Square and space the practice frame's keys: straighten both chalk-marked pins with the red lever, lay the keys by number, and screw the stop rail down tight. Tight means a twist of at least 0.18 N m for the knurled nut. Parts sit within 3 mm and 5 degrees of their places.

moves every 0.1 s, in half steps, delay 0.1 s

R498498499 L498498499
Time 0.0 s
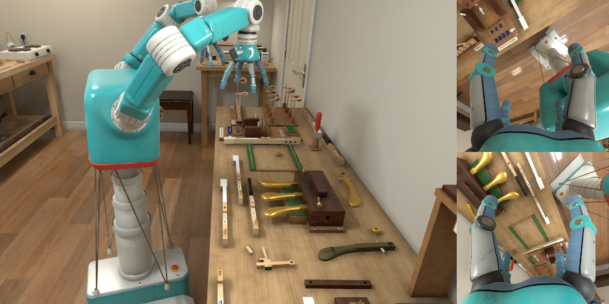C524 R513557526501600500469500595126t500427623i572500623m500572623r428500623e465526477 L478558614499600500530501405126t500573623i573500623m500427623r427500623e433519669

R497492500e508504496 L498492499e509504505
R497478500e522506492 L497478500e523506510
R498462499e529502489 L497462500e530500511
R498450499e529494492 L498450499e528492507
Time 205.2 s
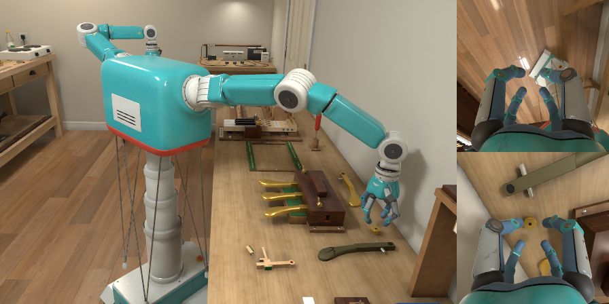C524 R608635459500600500449500586046t500470623i530500623m500530623r470500624e548554490 L404592710500600500587500550036t500525623i525500623m500476623r475500623e335541687

R504528495
R500524497
R500520500
R500516500
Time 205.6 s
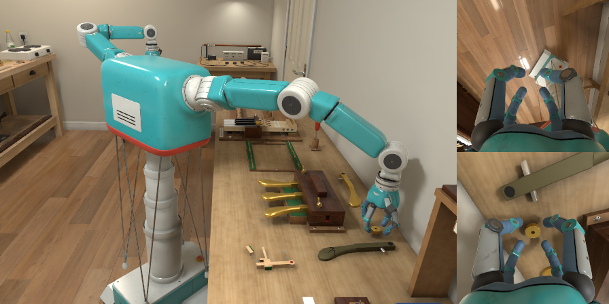C524 R608640459500600500449500586047t500470623i530500623m500530623r470500624e550558491 L404592710500600500587500550036t500525623i525500623m500476623r475500623e335541687

R500508500
hold
hold
R500498500t500504500i496500500m500496500r505500500
R500500500t500512500i488500500m500488500r513500500
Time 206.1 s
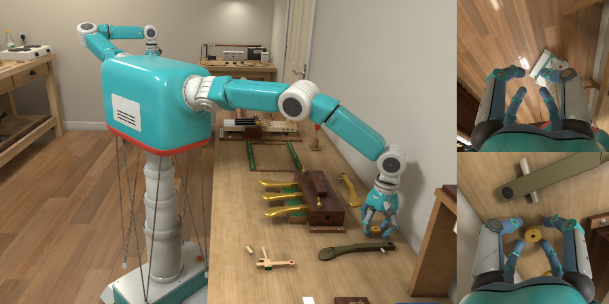C524 R608642459500600500449500586047t500470623i530500623m500530623r470500624e550560492 L404592710500600500587500550036t500525623i525500623m500476623r475500623e335541687

Rt500512500m500488500r513500500
Rt500512500i488500500m500487500r512500500
Rt500505500i495500500m500494500r507500499
Rt500501499i499500499m500498499r503500499
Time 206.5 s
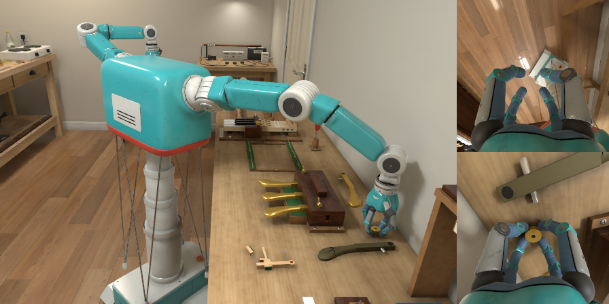C524 R608642459500600500449500586022t500483624i519500624m500519624r482500624e550560492 L404592710500600500587500550036t500525623i525500623m500476623r475500623e335541687

Rt500509495i488500494m500487493r514500493
R498496499t500516492i478500488m500477487r523500487
R498480499t500517491i475500486m500475485r525500485
R500462500t500517491i476500486r525500485
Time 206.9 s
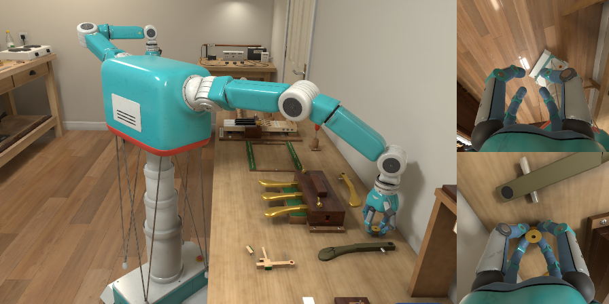C524 R608642459500600500449500586020t500484623i518500623m500517623r484500623e550560492 L404592710500600500587500550036t500525623i525500623m500476623r475500623e335541687

R500442500t500516491r524500485
R499428504500496500500i477500487m500477486
R491412524502482501500i478500487
R483408548502466501500m500477487r523500486
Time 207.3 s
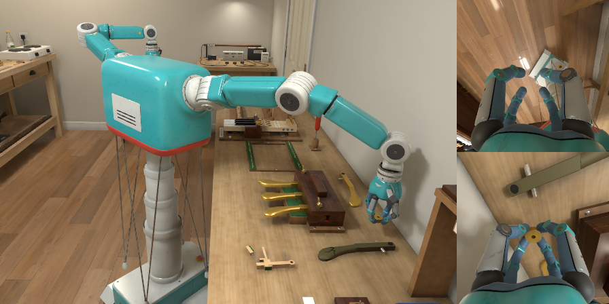C524 R608629460499600500446500584019t500484623i517500623m500517623r485500623e544550487 L404592710500600500587500550036t500525623i525500623m500476623r475500623e335541687

R471426576501442498500
R463450598500422500500
R459472613500412500500
R459486620502408501500
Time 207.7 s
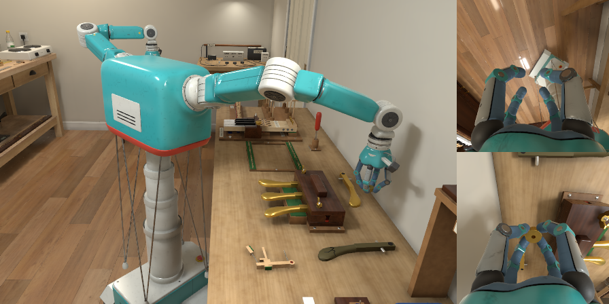C524 R602615475500600500418500557019t500484623i517500623m500517623r484500623e532543479 L404592710500600500587500550036t500525623i525500623m500476623r475500623e335541687

R456492621502408501500
R454494619502410501500
R457494619502408501500
R457492619500408503500
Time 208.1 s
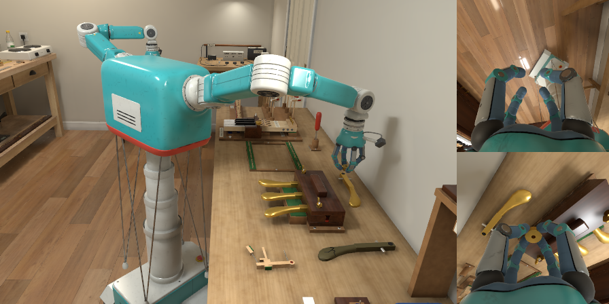C524 R592613505501600500402501481019t500484623i517500623m500517623r484500623e528540477 L404592710500600500587500550036t500525623i525500623m500476623r475500623e335541687

R456492621500410503500
R457492619503410502500
R457492619503408502500
R457492619502408501500
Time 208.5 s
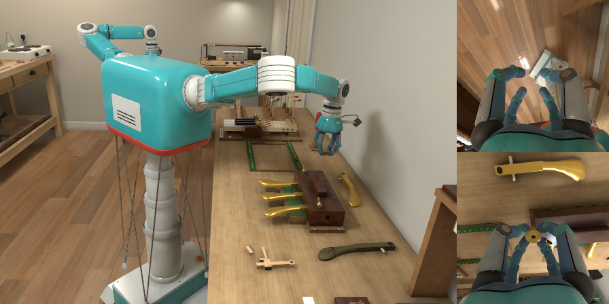C524 R584612528500600500431500428019t500484623i517500623m500517623r484500623e532541480 L404592710500600500587500550036t500525623i525500623m500476623r475500623e335541687

R457492616502410501500
R457492616502410501500
R457492619502410501500
R457492619502410501500
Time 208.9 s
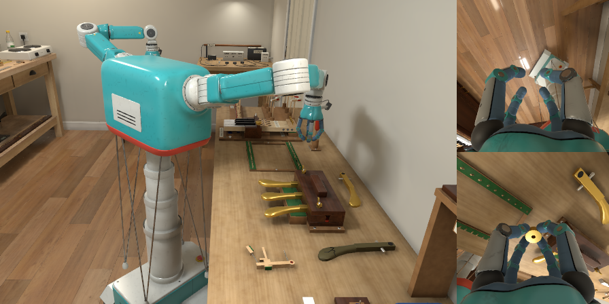C524 R574610554500600500495500400019t500484623i517500623m500517623r484500623e544544490 L404592710500600500587500550036t500525623i525500623m500476623r475500623e335541687

R458492617503408500500e559512590
R457490616503408500500e551504596
R457490616502410501500
R457492616500410500500
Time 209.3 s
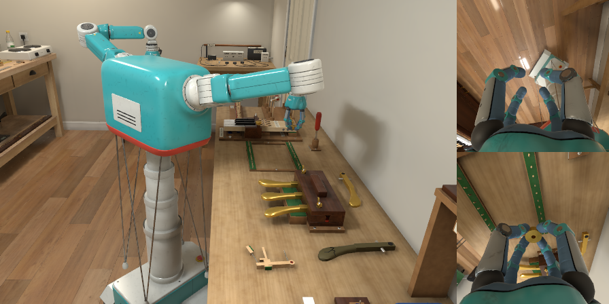C524 R563608584500600500568500426019t500484623i517500623m500517623r484500623e560547515 L404592710500600500587500550036t500525623i525500623m500476623r475500623e335541687

R458492617500408500500
R457492619502408501500
R456492618502410501500e507510620
R456492618503408500500e495506623
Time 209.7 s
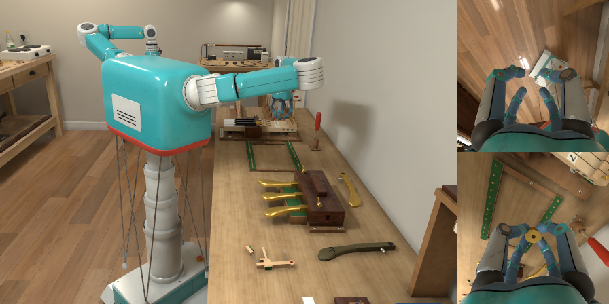C524 R554607611500600499599500487019t500484623i517500623m500517623r484500623e565550543 L404592710500600500587500550036t500525623i525500623m500476623r475500623e335541687

R458490617503408500500
R458490617502408501500
R456492618502408501500
R455494615503410500500
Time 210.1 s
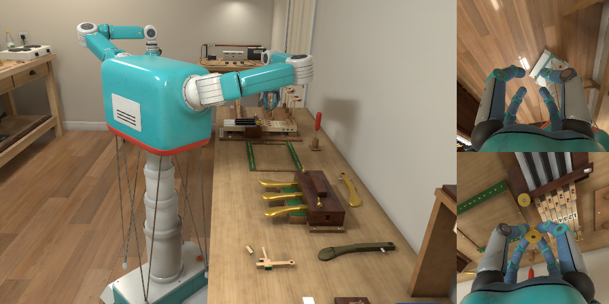C524 R546606634499600500588501547019t500484623i517500623m500517623r484500623e562552563 L404592710500600500587500550036t500525623i525500623m500476623r475500623e335541687

R461506604503418500500
R467520586501430498500
R477536558501452498500
R488542531501474498500
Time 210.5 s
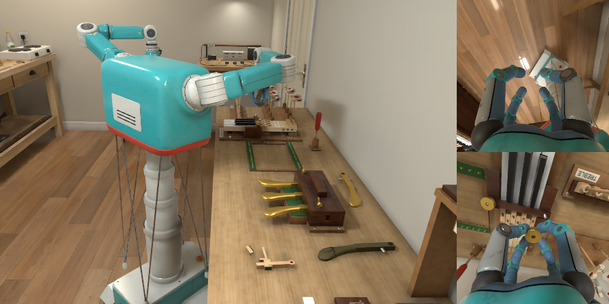C524 R537608657499600499545501589019t500484623i517500623m500517623r484500623e551556586 L404592710500600500587500550036t500525623i525500623m500476623r475500623e335541687

R496538512502488501500
R498526503
R498512499
R498502499501500498500
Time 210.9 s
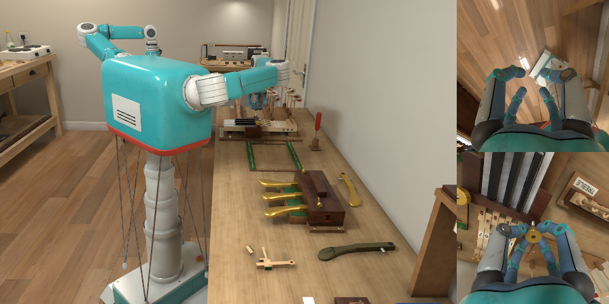C524 R536616662499600500533500594019t500484623i517500623m500517623r484500623e548561590 L404592710500600500587500550036t500525623i525500623m500476623r475500623e335541687

R500498497
hold
hold
R498500499m501478487
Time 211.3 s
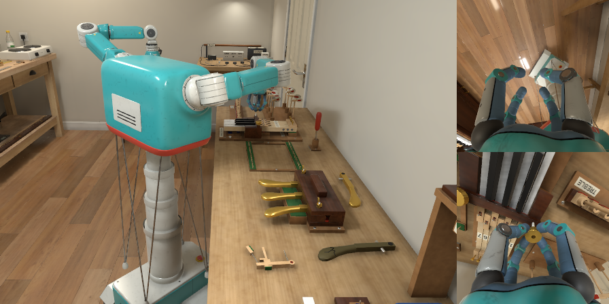C524 R536617661500600500533500594019t500484623i517500623m500517623r484500623e548561590 L404592710500600500587500550036t500525623i525500623m500476623r475500623e335541687

R498504499
R497506498
R497506498t500515491i479499488m501478488r522499487
R500508497500498500500
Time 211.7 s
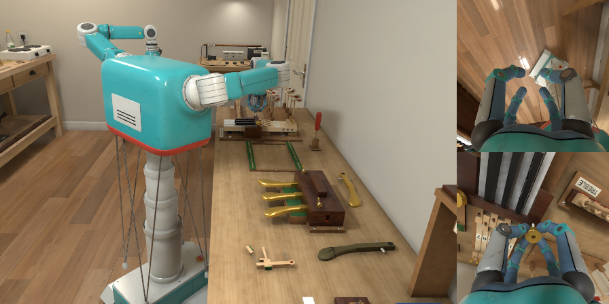C524 R536618661500600500533500594019t500484623i517500623m500517623r484500623e548562590 L404592710500600500587500550036t500525623i525500623m500476623r475500623e335541687

R500508497500496500500
R498506499500488500500
R498506499500476500500m501478488
R498506499501470498500t500515492m501478488
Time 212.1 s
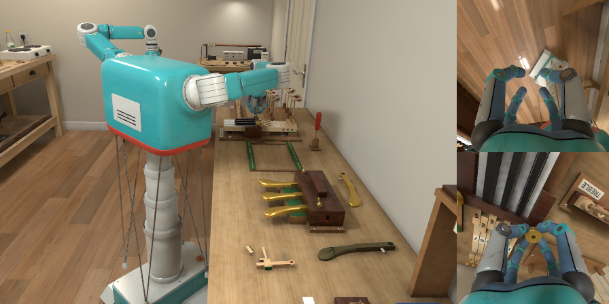C524 R536621661500600500526500596019t500484622i517500623m500517623r484500623e548564590 L404592710500600500587500550036t500525623i525500623m500476623r475500623e335541687

R498504499501468498500m501478488
R498502499500470500500m501478488
R498500499500476500500m501478487
R498498499500486500500m501478487
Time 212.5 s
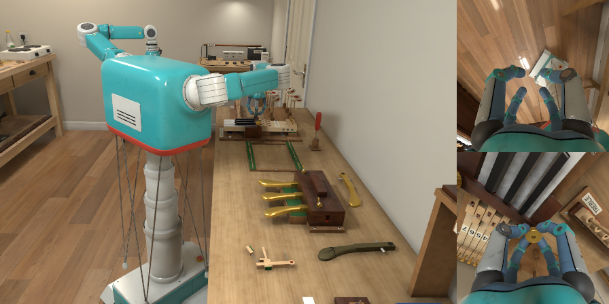C524 R536622661500600501506499600019t500484622i517500623m500517623r484500623e548564589 L404592710500600500587500550036t500525623i525500623m500476623r475500623e335541687

Rm501478487
Rm501478487
Rm501478487
Rm501478488
R498498499500510500500m501478487
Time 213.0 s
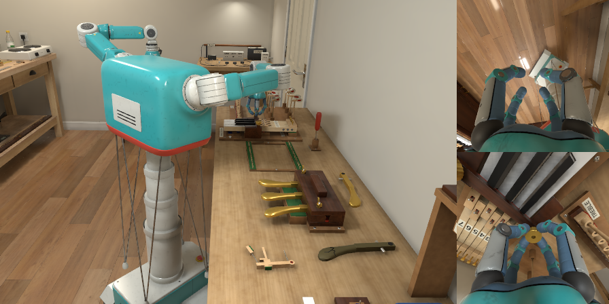C524 R536622661500600501500499600019t500484622i517500623m500517623r484500623e548564590 L404592710500600500587500550036t500525623i525500623m500476623r475500623e335541687

R498498499500530500500m501478487
R498498499500560500500m501478487
R498498499500590500500m502478488
R498498499502606501500m502478488
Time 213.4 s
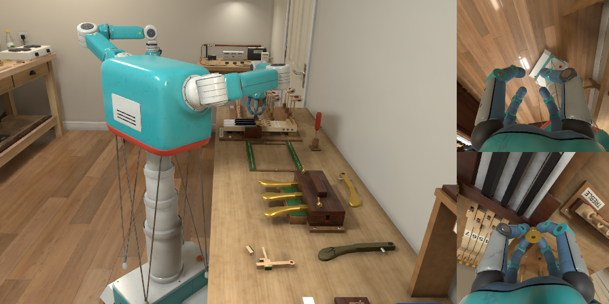C524 R536622661500600501524499597019t500484622i517500623m500517623r484500623e548564590 L404592710500600500587500550036t500525623i525500623m500476623r475500623e335541687

R498498499502612501500m502478488
R498498499499614502500m502478487
R500498500499614502500m502478487
R500498500500612500500m502478488e499490502
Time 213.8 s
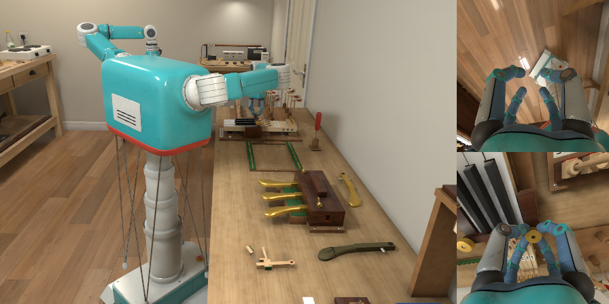C524 R535622661500600501588500547019t500484622i517500623m500517623r484500623e548564590 L404592710500600500587500550036t500525623i525500623m500476623r475500623e335541687

R501498498500612500500m502478488
R501498498500614500500m502478488
R501498498500614500500m502478488
R501498498500614500500m502478488
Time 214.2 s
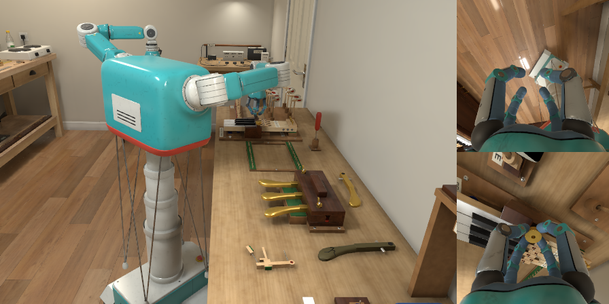C524 R535622661500600501593501464019t500484623i517500622m500517623r484500623e548562590 L404592710500600500587500550036t500525623i525500623m500476623r475500623e335541687

R501498498500614500500m502478488
R502498497500612500500m502478488
R502498497500612500500m502478488
R502498497497614500500m502479488
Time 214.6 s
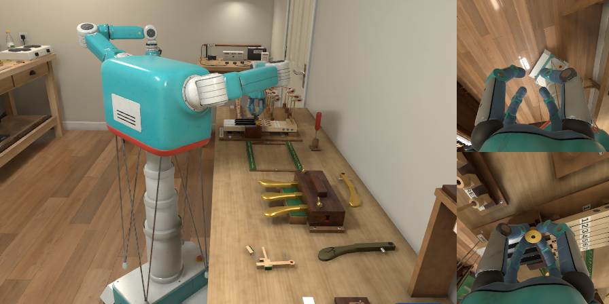C524 R535622661500600501534501406019t500484623i517500622m500517623r484500623e548561590 L404592710500600500587500550036t500525623i525500623m500476623r475500623e335541687

R501498496499614502500m502479488
R501498496500614500500m502479488
R501498496498614499500m502479488
R501498496497612500500i479499489m502479488r523499486
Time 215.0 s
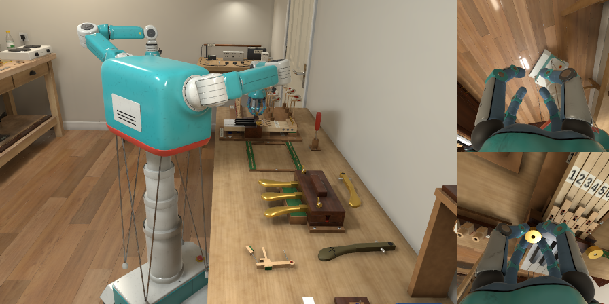C524 R535623662500600501451501413019t500484623i517500622m500517623r484500623e548560590 L404592711500600500587500550036t500525623i525500623m500476623r475500623e335541687

R501498496499612502500i479499489m502479488r523499486
R501498496500614500500i479499489m502479488r523499486
R499498494498614499500i479499489m502478488r523499486
R499498494499614502500i479499489m502478488r523499486
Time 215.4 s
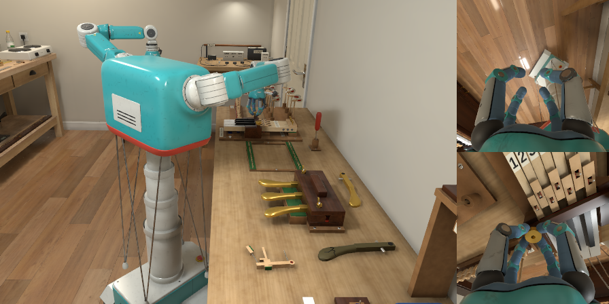C524 R536623662500600501402500480019t500484623i517500622m500517623r484500623e548559590 L404592711500600500587500550036t500525623i525500623m500476623r475500623e335541687

R499498494499612502500i480499489m502478488r523499486
R498498496500612500500i479499488m502478487r523499486e497486500
R498498496498612499500i479499488m502478487r523499486
R498498496499584502500i479499488m502478487r523499486
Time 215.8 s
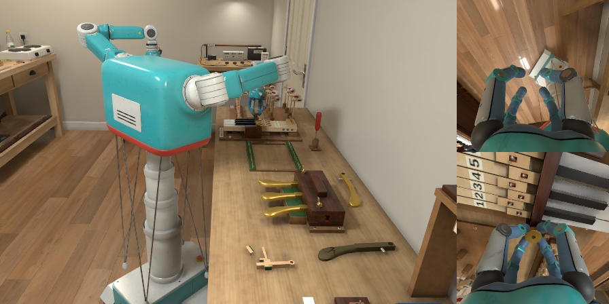C524 R536623662500600501421499561019t500484623i517500623m500517623r484500623e547557590 L404592711500600500587500550036t500525623i525500623m500476623r475500623e335541687

R500498497499538502500i479499488m502478487r523499486
Ri479499488m502478487r523499486
Ri479499488m502478487r523499486
Rt500514492i480499489m502479488r522499487
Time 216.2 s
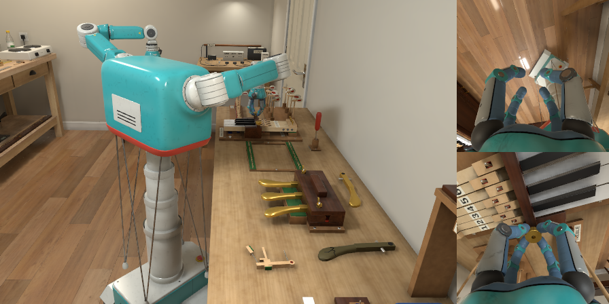C524 R536623661500600501450499586019t500484623i517500623m500517623r484500623e547556590 L404592711500600500587500550036t500525623i525500623m500476623r475500623e335541687

R498498496500494500500t500507497i490500496m501489496r511500495
R498498496500486500500t500499500i500500501m500500501r500500501
R500498497500456500500t500498500i501500500m500501500r499500500
R500498497500416500500t500497499i502500499m500502499r498500499
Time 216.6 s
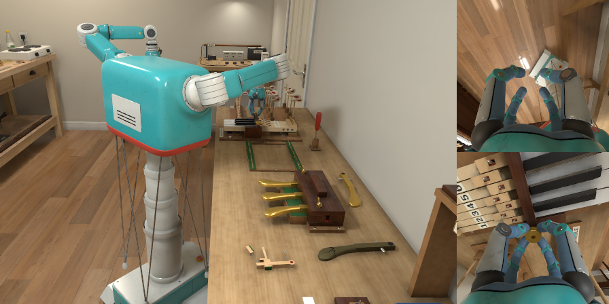C524 R536622661500600501437499577023t500482623i519500624m500519624r482500624e547556590 L404592710500600500587500550036t500525623i525500623m500476623r475500623e335541687

R498498499500392500500t500497500i503500499m500503499r497500499
R498496499501386498500
R498496499501386498500i502500500
R498496499500384500500t500499500r497500500
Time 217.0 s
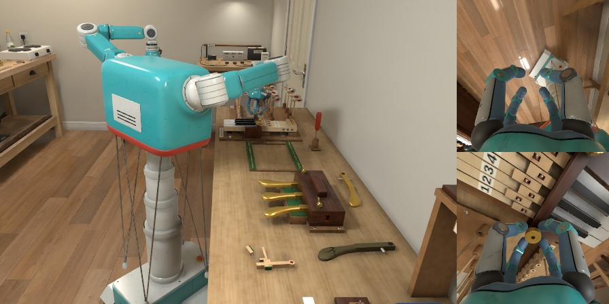C524 R536622661500600501401500515028t500480623i521500623m500522623r480500623e547558590 L404592710500600500587500550036t500525623i525500623m500476623r475500623e335541687

R498496499500384500500r498500500
R498496499501386498500t500499500
R498496499501386498500
R498496499500384500500i501500501
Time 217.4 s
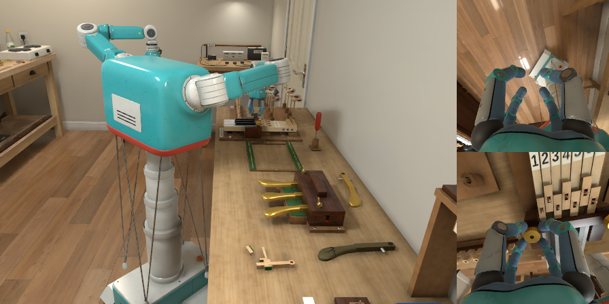C524 R536622661500600501425501434030t500479623i522500623m500522623r478500623e548559590 L404592710500600500587500550036t500525623i525500623m500476623r475500623e335541687

R498496499500384500500
R500496500500384500500t500499500
R500496500500384500500
R498496499500386500500
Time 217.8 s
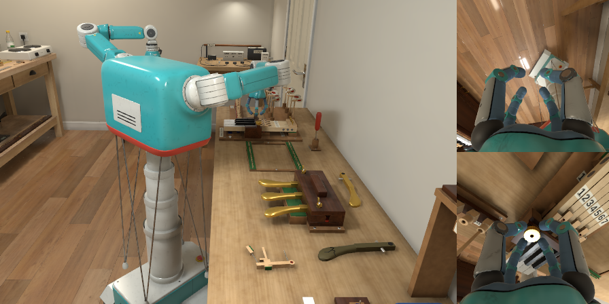C524 R536622661500600500503500400030t500478623i523500624m500522623r478500623e548561590 L404592710500600500587500550036t500525623i525500623m500476623r475500623e335541687

R498496499503386500500
R498496499503384500500
R498496499500384500500
R498498499500386500500
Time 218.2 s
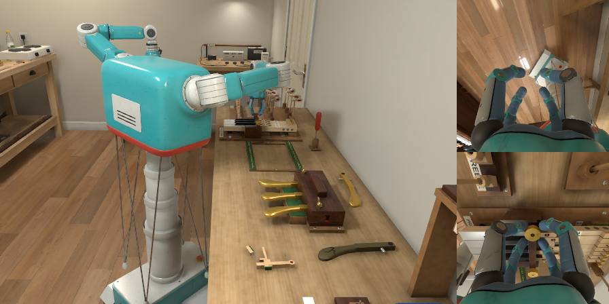C524 R536622661500600501585501447031t500478623i523500624m500522623r478500623e548562589 L404592710500600500587500550036t500525623i525500623m500476623r475500623e335541687

R500498500500386500500
R501496498501384498500
R498496499501384498500
R498496499500386500500
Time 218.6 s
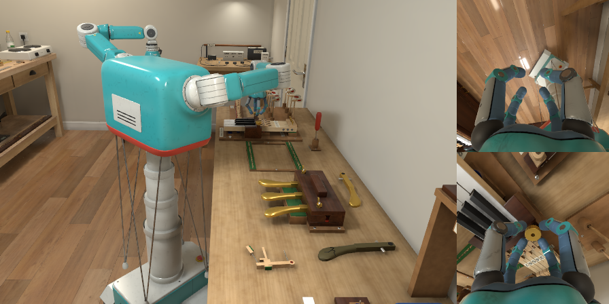C524 R536622661500600501598500521031t500478623i523500624m500522623r478500623e548563589 L404592710500600500587500550036t500525623i525500623m500476623r475500623e335541687

R498496499500386500500
R498496499500384500500
R498496499501384498500
R498496499501386498500
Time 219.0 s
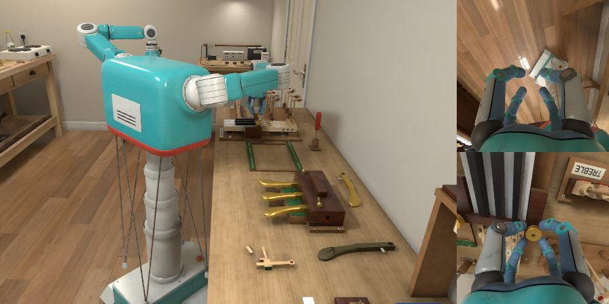C524 R536621661500600501546499589031t500478623i523500624m500522623r478500623e549564589 L404592710500600500587500550036t500525623i525500623m500476623r475500623e335541687

R498496499500416500500
R500498500500462500500
hold
hold
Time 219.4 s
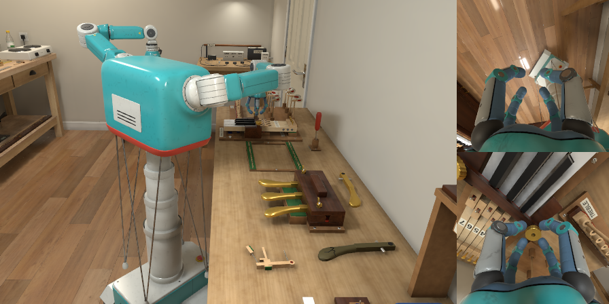C524 R536621661500600501499499600031t500478623i523500624m500522623r478500623e549564589 L404592710500600500587500550036t500525623i525500623m500476623r475500623e335541687

Ri498500500m500499500r501500500
R498496499500504500500t500504501i494500500m500495500r506500500
R498496499500510500500
R498496499500520500500t500505500i494500500m500495500r506500500
R500498497500536500500t500506500i498500500m500499500r506500500
